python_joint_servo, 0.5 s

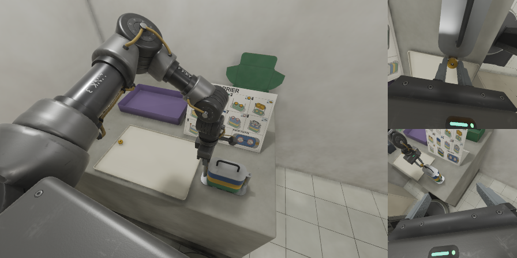R joints 110 81 -79 136 -63 17 -73, 433 -313 426, 45 55 -71, 77 -63 0, 110. L joints 103 15 -128 108 -54 2 -85, 478 146 139, 0 0 -100, -100 -10 0, 23. Torso joints 833. Base. Camera 123 34 709, 62 29 -73, 43 -90 0
right.servo_j([1.924, 1.412, -1.383, 2.366, -1.095, 0.290, -1.269])
right.gripper.move(0.110)
left.servo_j([1.789, 0.256, -2.227, 1.880, -0.943, 0.030, -1.479])
left.gripper.move(0.023)
torso.move(0.833)
base.move(0.000, 0.000, 0.000)

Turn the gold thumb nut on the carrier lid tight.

right.servo_j([1.924, 1.413, -1.383, 2.367, -1.094, 0.290, -1.268])
left.servo_j([1.784, 0.259, -2.219, 1.882, -0.951, 0.026, -1.777])
left.gripper.move(0.017)
